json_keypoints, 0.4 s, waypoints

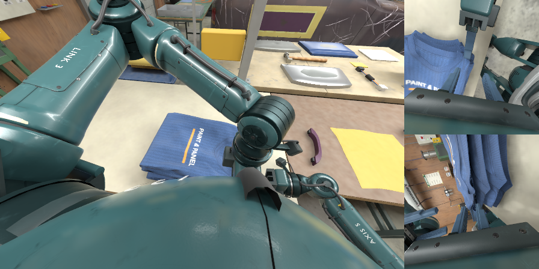R 278 -50 905, -16 95 -26, 5 -26 -96, 20. L 255 -21 988, 0 1 -100, -99 -14 0, 51. Base. Head 18 52. Camera 101 23 1340, 59 19 -79, 31 -95 0
{"right": {"points": [296.8, -164.4, 936.3, 276.8, -45.1, 924.0, 278.7, -55.4, 885.5]}, "left": {"points": [255.4, -21.6, 1108.3, 220.1, -25.9, 988.3, 290.4, -16.0, 988.3]}, "base": [0.0, 0.0, 0.000], "head": [0.313, 0.908]}

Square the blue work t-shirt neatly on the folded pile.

{"right": {"points": [294.2, -148.0, 933.2, 274.1, -28.6, 921.1, 276.0, -38.9, 882.5]}, "left": {"points": [255.5, -21.8, 1108.3, 220.1, -25.9, 988.3, 290.4, -16.0, 988.2]}, "base": [0.0, 0.2, 0.000], "head": [0.312, 0.906]}
